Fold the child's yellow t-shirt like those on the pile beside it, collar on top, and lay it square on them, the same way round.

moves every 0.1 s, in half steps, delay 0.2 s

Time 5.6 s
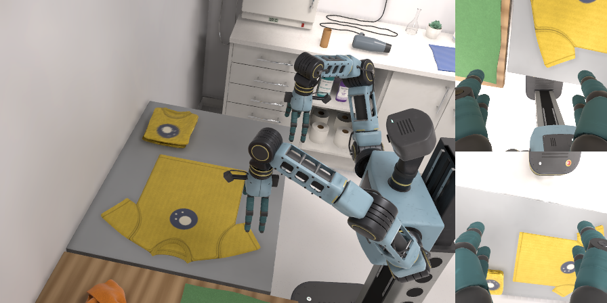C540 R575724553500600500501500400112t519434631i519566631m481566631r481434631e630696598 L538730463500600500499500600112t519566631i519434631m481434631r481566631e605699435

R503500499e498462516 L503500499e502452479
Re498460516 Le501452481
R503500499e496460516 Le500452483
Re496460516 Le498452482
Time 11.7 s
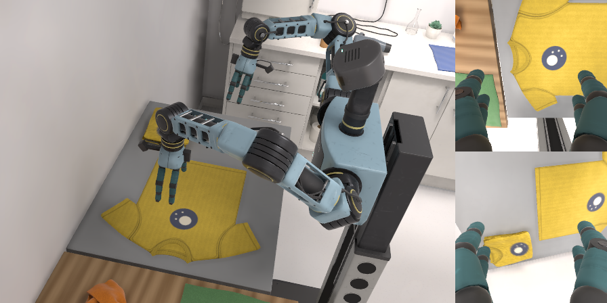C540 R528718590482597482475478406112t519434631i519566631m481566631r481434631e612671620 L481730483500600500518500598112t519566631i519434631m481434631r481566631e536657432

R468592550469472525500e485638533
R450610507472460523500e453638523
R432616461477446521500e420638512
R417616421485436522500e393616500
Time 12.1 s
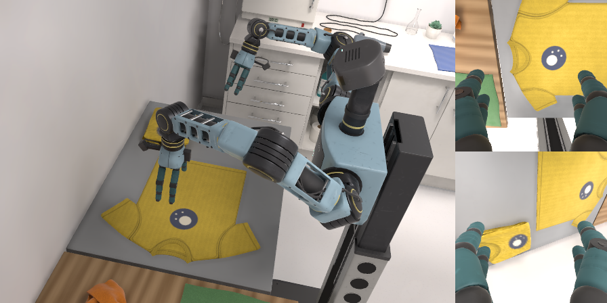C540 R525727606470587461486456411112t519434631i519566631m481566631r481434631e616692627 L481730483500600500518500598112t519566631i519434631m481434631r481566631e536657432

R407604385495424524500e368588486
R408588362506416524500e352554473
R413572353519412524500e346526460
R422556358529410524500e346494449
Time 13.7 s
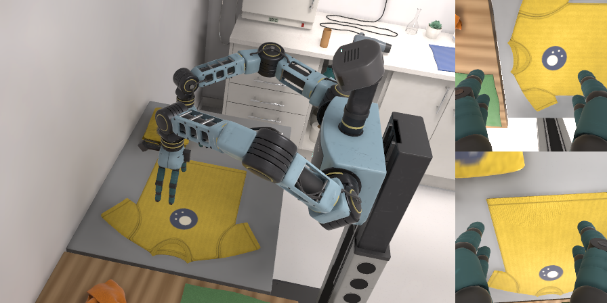C540 R484757568501600495598498480112t519434631i519566631m481566631r481434631e553692602 L481730483500600500518500598112t519566631i519434631m481434631r481566631e536657432

hold
hold
hold
hold
R505498498
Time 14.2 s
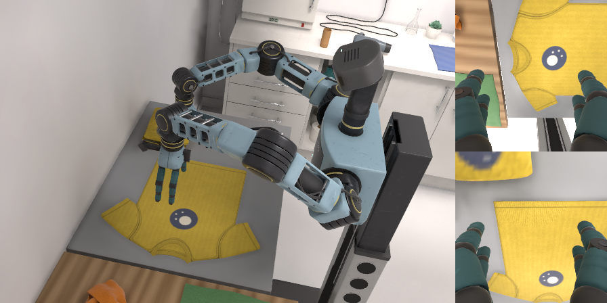C540 R483755569500600500599500483112t519434631i519566631m481566631r481434631e553691600 L481730483500600500518500598112t519566631i519434631m481434631r481566631e536657432

hold
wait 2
Rt500502500i500498500m500498500r500502500 L498502499500494500500t500498500i500502500m500502500r500497500
Rt500512500i500488500m500488500r500512500 L494504498500486500500t500488500i500512500m500512500r500488500e489512500
R501500498 L490508498500476500500t500488500i500512500m500512500r500488500e484520498
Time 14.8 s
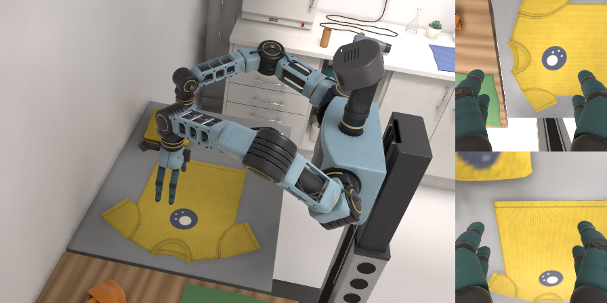C540 R484755569500600500599500483112t519434631i519566631m481566631r481434631e553691601 L481730483500600500518500598112t519566631i519434631m481434631r481566631e536657432

Rt500511500i500489500m500489500r500511500 L486510497500468500500t500489500i500511500m500511500r500489500e478526496
R498504499t500511499i500490499m500490499r500510499 L482516497500460500500t500489500i500511500m500511500r500489500e474532494
R498506499t500511500i500489500m500489500r500511500 L480520497500456500500t500489500i500511500m500511500r500489500e471538491
R498508499t500511500i500489500m500489500r500511500 L480526497500452500500t500489500i500511500m500511500r500489500e471542491
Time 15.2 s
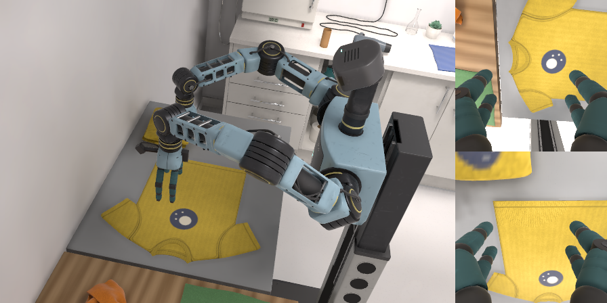C540 R483756569500600500599500483093t519446631i519555631m481555632r481445632e553691600 L479731483500600500507500600093t519554631i519445631m481445631r481555631e534659432

R500510500t500512500i500488500m500488500r500512500 L480530497499452502500t500489500i500511500m500511500r500489500e471546491
R500512500t500510500i500489500m500489500r500511500 L482534495499452502500t500490500i500511500m500511500r500489500e471548491
R500514500t500505500i500496500m500496500r500504500 L482536495501450503500t500496500i500509500m500509500r500496500e472550489
R500516500t500503500i500495500m500495500r500505500 L482540497502450501500t500496500i500504500m500504500r500496500e473550492
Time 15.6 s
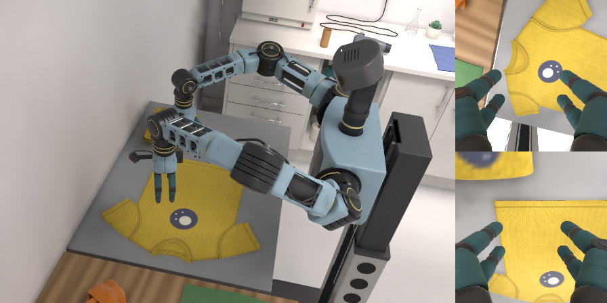C540 R483757569500600500599500483068t519459631i519543631m481543631r481457631e552691600 L475735482501600500481500598068t519541631i519457631m481457631r481543631e530665430

R500518500t500503500i500496500m500496500r500504500 L484542498502450501500i500503499m500503499r500497499e477544498
R500520500t500509499i500487498m500487498r500513498 L484546496500452500500t500490498i500512498m500512498r500486498e480540503
R498522499t500504499i500495499m500495499r500505499 L486548497499452502500t500497499i500505499m500505499r500495499e480540503
R498524499t500498500i500501500m500501500r500499500 L488550498499452502500t500501500i500499500m500499500r500499500e483536506
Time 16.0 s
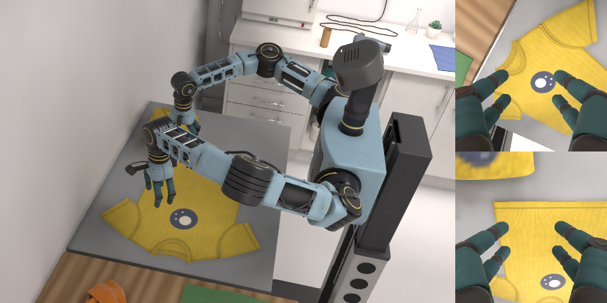C540 R482760569500600500599500483055t519465631i519536631m481536631r481464631e552693600 L472741482500600500454500589054t519535631i519464631m481464631r481537631e526673428

R500526500i500504501 L488550498499452502500i500495501m500495501r500504501
R500526500m500504501 L488552498500452500500
R500526500501502503500t500499500 L490554498500452500500e485534511
R500526500i500501500 L490556498502450501500r500501500e484540507
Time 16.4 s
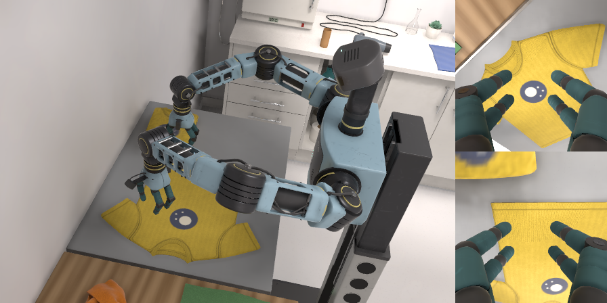C540 R482764569501600500599499483049t519467631i519532631m481533631r481468631e551694599 L469750481500600500431500572049t519533631i519468631m481468631r481532631e523678429

R501528498 L493558497501452503500e484538509
R501530498 L493558497501452503500e488534510
R499530497 L493560497499456502500
R500536500 L494564498500462500500
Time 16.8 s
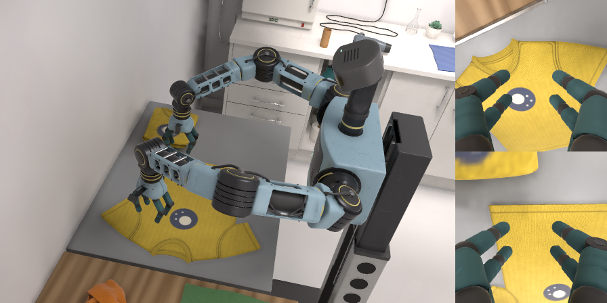C540 R481768569500600500598500482052t519466631i519534631m481534631r481466631e550696599 L467759481501600500414500550052t519534631i519466631m481466631r481534631e521684430

R500540500 L494570498500470500500
R500544500 L496572499500476500500e487554512
R500544500 L496570499499480502500
R503540499 L499560497501484503500
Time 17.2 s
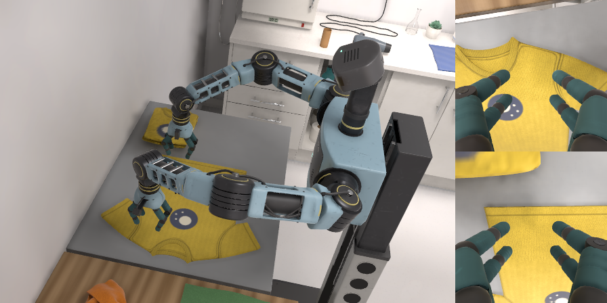C540 R481774569500600500598500482052t519466631i519534631m481534631r481466631e550699598 L466770481501600500404501529052t519534631i519466631m481466631r481534631e519689432

R502530501 L501546498501488503500
R502518501 L503528499
L502512501500496500500
L503504499500498500500
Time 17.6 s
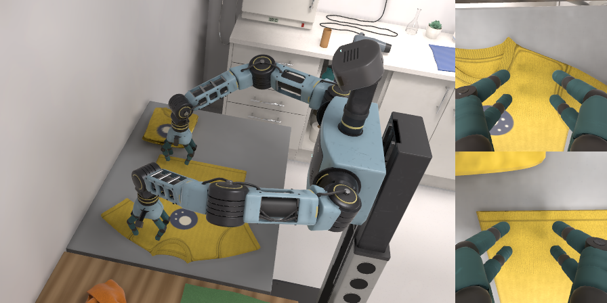C540 R481781569500600500598500482052t519466631i519534631m481534631r481466631e549703597 L465781481500600500402500519052t519534631i519466631m481466631r481534631e518696433

hold
R503498499
hold
hold
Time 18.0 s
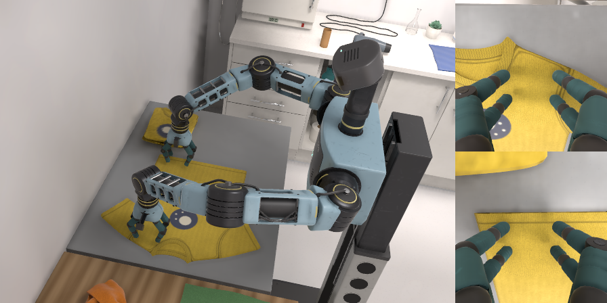C540 R480782569500600500598500482052t519466631i519534631m481534631r481466631e549703596 L465783481500600500402500517052t519534631i519466631m481466631r481534631e518697433

hold
L504496500
hold
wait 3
R503502499 L503502499
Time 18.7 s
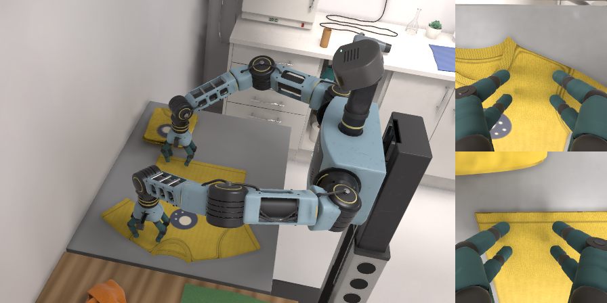C540 R480782569500600500598501482052t519466631i519534631m481534631r481466631e549703596 L465782481500600500402500518052t519534631i519466631m481466631r481534631e518697433

R503510499 L503510499
R503516499 L503516499
R502520501 L503520499
R502518501 L502518501
R503514499 L502512501
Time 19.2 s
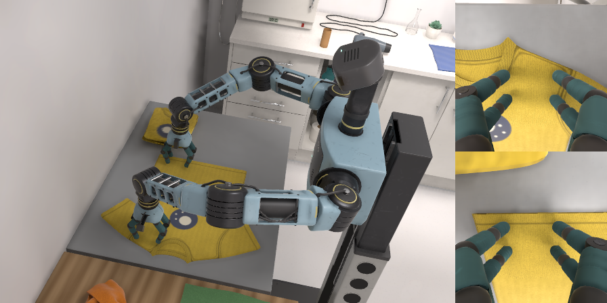C540 R480784569500600500598500482052t519466631i519534631m481534631r481466631e548704596 L465784481500600500402500518052t519534631i519466631m481466631r481534631e518697433

R503508499 L502508501
R504506500 L503506499
R504506500 L503506499
R503508499 L503506499
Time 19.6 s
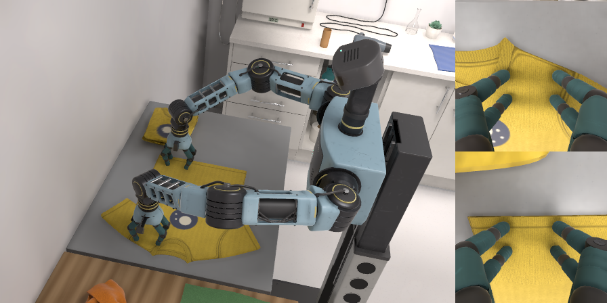C540 R480786569500600500598500482052t519466631i519534631m481534631r481466631e548705596 L465786481500600500402500518052t519534631i519466631m481466631r481534631e517699434

L503506499
R503506499r500501500
hold
Rm500501500
